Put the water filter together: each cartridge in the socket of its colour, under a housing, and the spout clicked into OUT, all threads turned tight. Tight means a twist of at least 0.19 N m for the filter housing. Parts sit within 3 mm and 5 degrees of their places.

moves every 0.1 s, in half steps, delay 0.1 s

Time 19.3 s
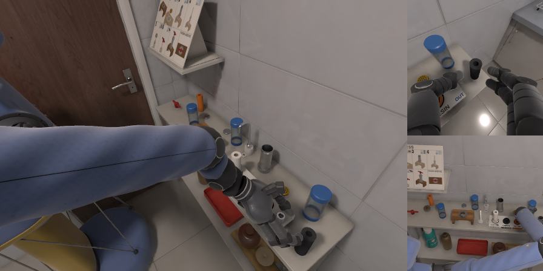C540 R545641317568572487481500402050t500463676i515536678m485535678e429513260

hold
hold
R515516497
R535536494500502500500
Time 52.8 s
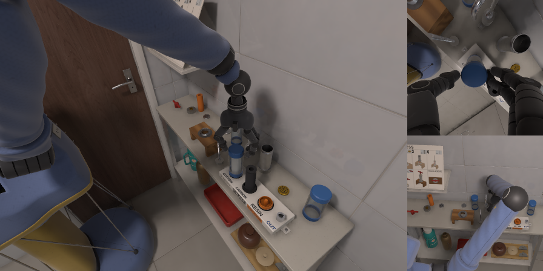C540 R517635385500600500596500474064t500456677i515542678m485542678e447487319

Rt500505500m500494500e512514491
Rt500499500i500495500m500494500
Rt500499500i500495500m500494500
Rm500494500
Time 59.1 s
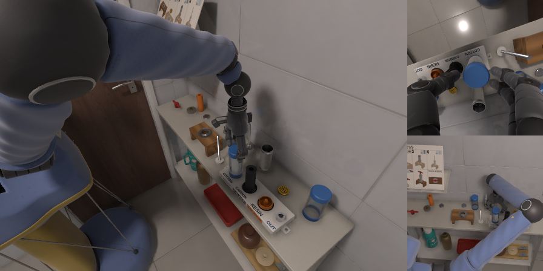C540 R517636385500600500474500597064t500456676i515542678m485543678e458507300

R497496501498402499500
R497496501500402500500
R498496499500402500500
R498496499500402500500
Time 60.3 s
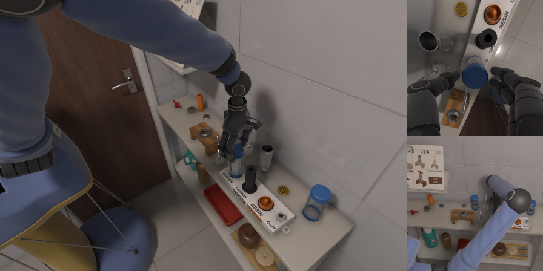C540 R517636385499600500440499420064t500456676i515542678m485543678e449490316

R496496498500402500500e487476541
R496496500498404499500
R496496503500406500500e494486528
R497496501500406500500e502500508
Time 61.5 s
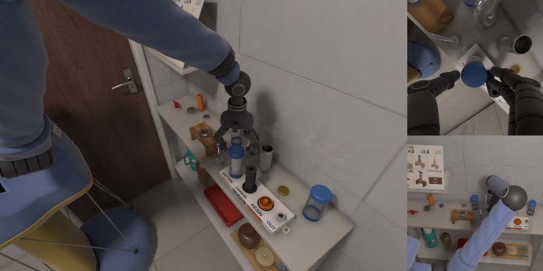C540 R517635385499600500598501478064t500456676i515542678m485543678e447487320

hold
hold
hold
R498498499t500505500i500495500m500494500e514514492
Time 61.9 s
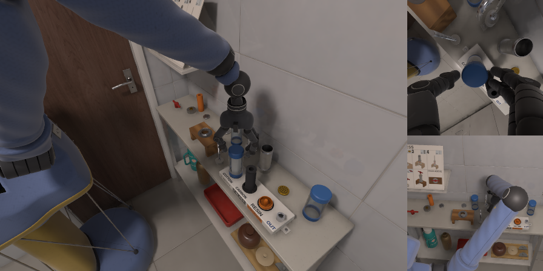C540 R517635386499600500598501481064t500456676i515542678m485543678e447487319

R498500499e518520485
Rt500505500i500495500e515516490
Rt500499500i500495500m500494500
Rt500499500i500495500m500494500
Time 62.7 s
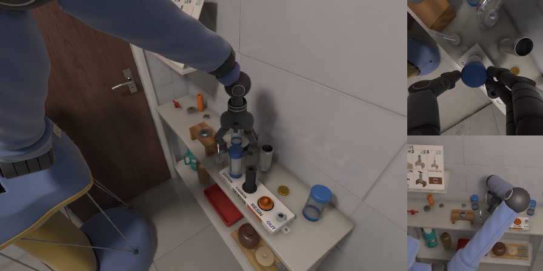C540 R517636385499600500598501480053t500458677i515534679m485532679e449489317

R496498500500540500500t500512498i500493498m500492498e538556448
R496498500500568500500t500516497i500488497m500488496e536554451
R497498501500590500500
R497498501500598500500t500516496i500488497m500487496
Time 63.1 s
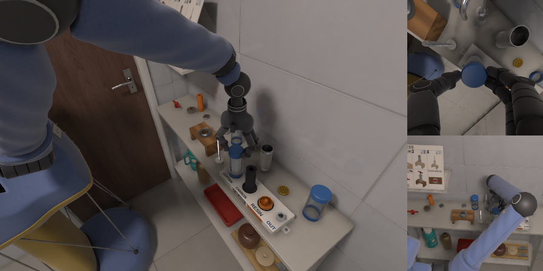C540 R517636385500600500588500452049t500460676i515532678m485531679e453497308

R497496501500600500500
R499498502500600500500
R499498502500600500500t500516497
R500496500500600500500
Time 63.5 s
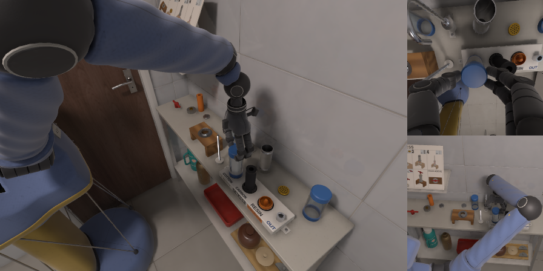C540 R517636385500600500532501405049t500460676i515532678m485531678e456503303

R502496501500598500500e519534485
R502498501500596500500
R503498499500596500500
R503498499498596499500
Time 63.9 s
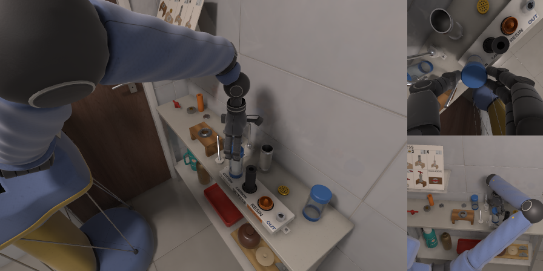C540 R516636386499600500460500409049t500460676i515532678m485531678e459509299

R503498499498594499500e511514497
R504498497500590500500
R502498496500590500500
R502498496500592500500
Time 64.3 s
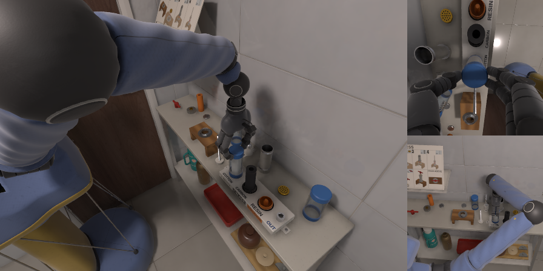C540 R517636386500600500414500449049t500461676i515533678m485532678e461513297

R500498496498594499500
R500498496498596499500
R500498496500596500500
R498498495500596500500
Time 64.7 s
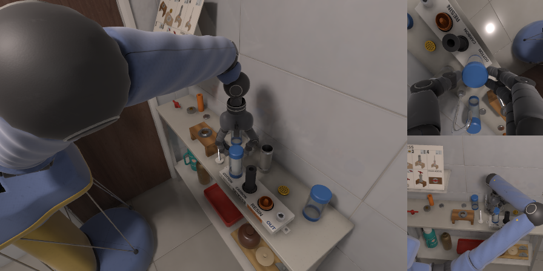C540 R517636386500600500401500516049t500462676i515533678m485532678e463517296

R498498495500596500500
R498498495500596500500
R497498494500596500500t500513497i500485497m500484496
R496498495500596500500
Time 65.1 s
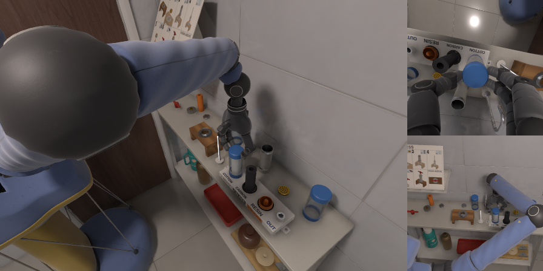C540 R517636386500600501444499583049t500462676i515534678m485533678e465521293

R496498495499596502500e512524495
R497498496499596502500
R497498496498596499500
R495498497498594499500
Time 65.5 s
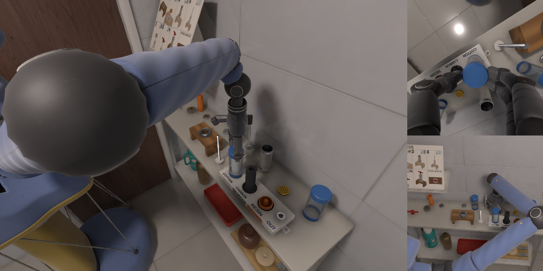C540 R517636386499600501513500599049t500463676i515534678m485533679e466525292

R496498498500594500500
R496498498500596500500e510524494
R496498498500592500500e505514498
R496498498500582500500e493478510
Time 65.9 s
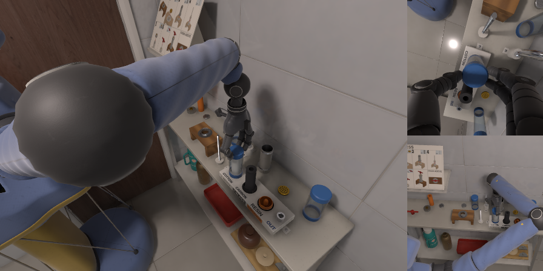C540 R517636386500600500575500566049t500462676i515534678m485533679e467528291

R496498498500568500500e481450522
R496498498500554500500e485458519
R496498498500546500500
R496498498500540500500
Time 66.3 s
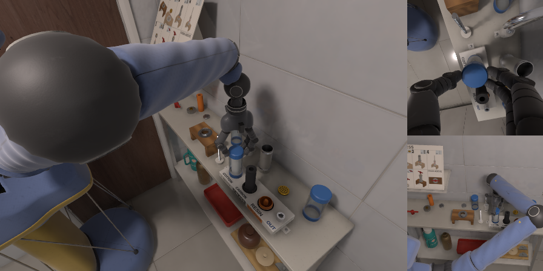C540 R517636386500600500598500520049t500461676i515533678m485532678e464520294

R497498496500532500500
R496496495500520500500i500489497
hold
hold
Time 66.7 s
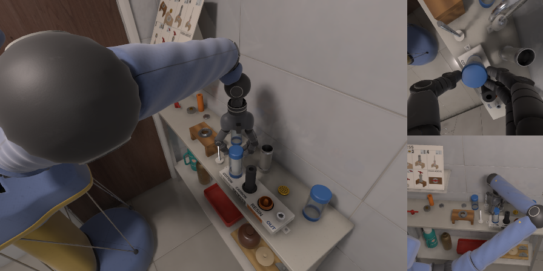C540 R517636385500600501600500499048t500461676i515532678m485531678e465521293

Rt500510498i500492498m500491498
Rt500502500i500498500m500498500
R496494500t500499500i500501500m500501500
R496494500500500500500t500497500i500502500m500502500
R497496501500488500500t500496500i500503500m500503500
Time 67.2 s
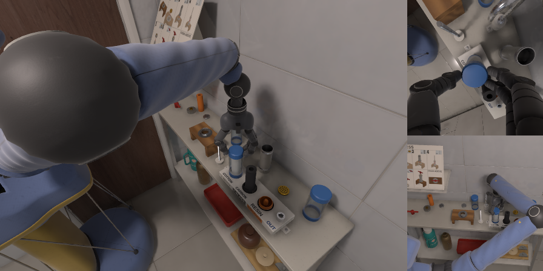C540 R517636385500600500600500499052t500460677i515534679m485533679e465521293

R497496501500474500500t500495500i500506500m500507500
R497496501498462499500i500509499m500510499
R497496501498452499500t500499500i500506499m500508499
R497498501500444500500t500501500
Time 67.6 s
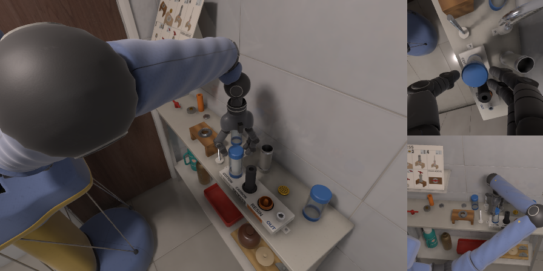C540 R517636385500600500598500521063t500455677i515541678m485540678e464519294

R497498501500442500500m500501500
R496496498500462500500
hold
hold
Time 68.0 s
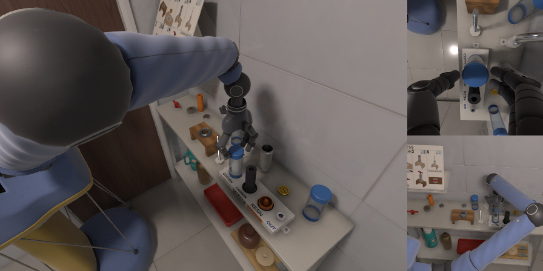C540 R517636385500600500586500552064t500456677i515543678m485543678e463517295

R497498501
hold
hold
R496496503
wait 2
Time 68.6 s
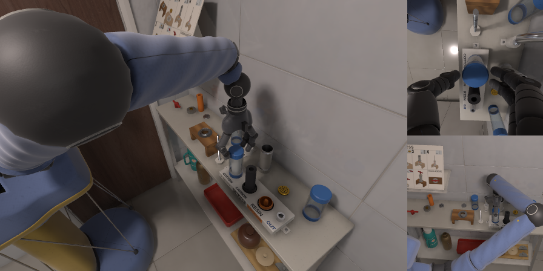C540 R517636385500600500586500551064t500456677i515543678m485543678e463517295

R497496501
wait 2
R497498501t500505500i500495500m500495500
hold
Rt500505500m500495500
Rt500505500i500495500m500495500
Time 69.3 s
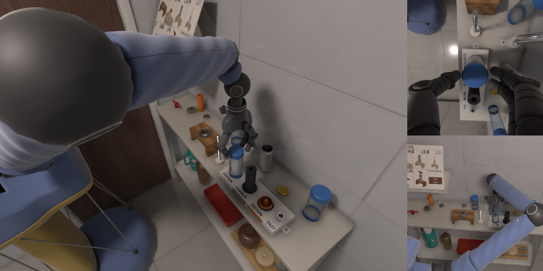C540 R517636386500600500586500551058t500459677i515540678m485540678e463517295

Rt500501500i500495500m500495500
Rm500495500
R497498501t500499500i500501500m500495500
R497498501500502500500t500503499i500499500m500499500
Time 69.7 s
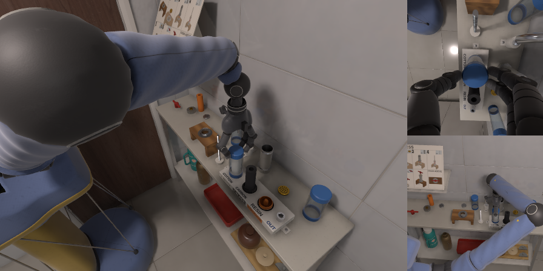C540 R517636386500600500586500551053t500460677i515536678m485535678e463517295

R496498498500520500500t500510498i500494499m500495499
R496498498500538500500t500516497i500490498m500491498
R497496501500546500500t500516496i500488497m500489497
R497496501500550500500t500516496i500488497m500488497
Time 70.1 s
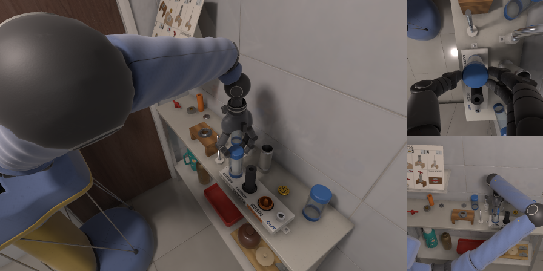C540 R517636385499600500592500539050t500462677i515535678m485534678e464518295

R497496501500550500500
R499496502501548498500
R498496504501532498500
hold
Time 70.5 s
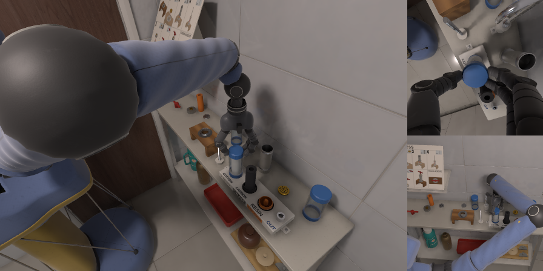C540 R517636385499600500600501509049t500463676i515535678m485533678e464520294

hold
Rt500512497i500492498m500492498
R499494502t500504499i500497499m500497499
Rt500499500i500501500m500501500
Rt500498500i500502500m500502500
R497494501t500497500i500504500m500504500
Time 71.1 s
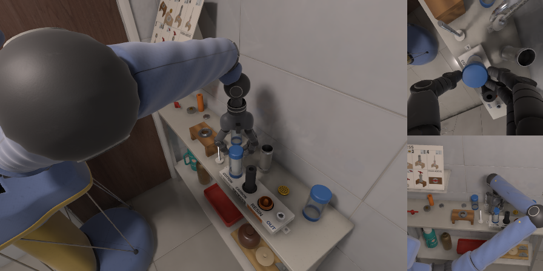C540 R517636386500600500600500500051t500461677i515535677m485533678e465520294

Rt500497500i500505500m500505500
Rt500496500i500505500m500507500
Rt500498500m500505500
R495480502500496500500t500501500i500500501m500499500
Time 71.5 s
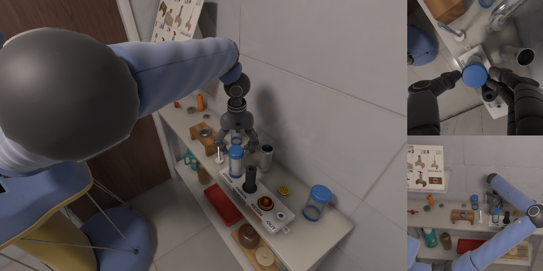C540 R517636386500600500600500499059t500457677i515539677m485538678e465520293

R492450502502488501500t500506499i500496500m500494500
R486440508505464498500t500503500i500497500m500497500
R477456513512432495500t500505500i500496500m500497500
R473476517515410492500t500504500i500496500m500497500
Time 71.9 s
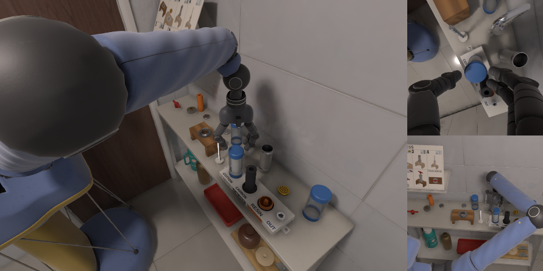C540 R516628387500600502599500512054t500460676i515538678m485536678e461517292

R472486519517404489500t500503500i500498500m500499500
R471488523517404486500t500505499i500497499m500496499
R472488526516406484500t500500501i500501500m500501500e492534457
R471490532515406481500t500499500i500501500
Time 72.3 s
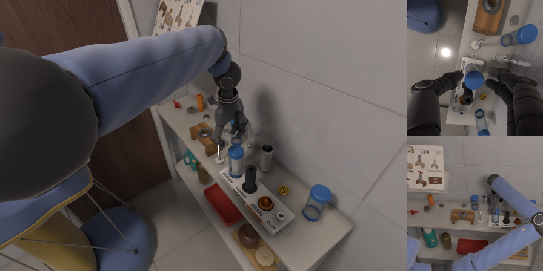C540 R510625391502599515568487573049t500464676i515535678m485535678e457520282

R472494535515406476500i500501501
R473494542514406474500t500499500
R473496545514406471500
R473498549513408468500
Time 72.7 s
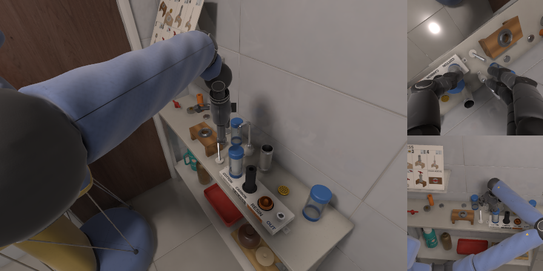C540 R506624398503596527510473596050t500463676i515536678m485535678e456524277

R473498554515410465500
R474500556514410462500
R475502559513410459500
R475504564512412457500
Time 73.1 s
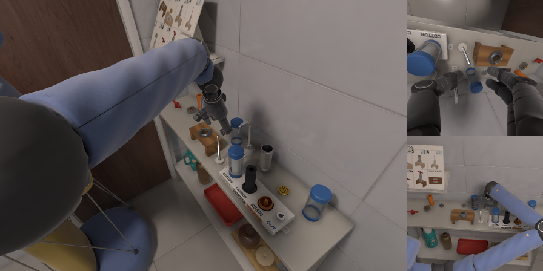C540 R500624411504592539433473569050t500463677i515535678m485536678e456526276

R475506566511414454500
R474508568512414452500
R475510571513416450500
R476512573514418446500e524512522
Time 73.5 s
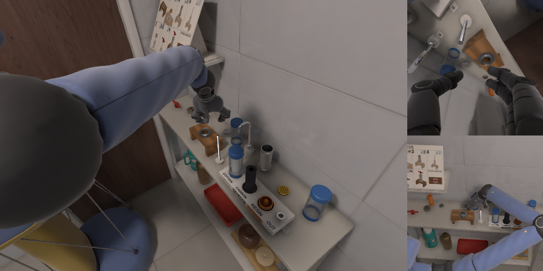C540 R495626426505587550401500510050t500463677i515535678m485536678e459524281

R475514575513420443500e527510530
R474518577512422440500
R474520581513422439500
R475520584512424436500
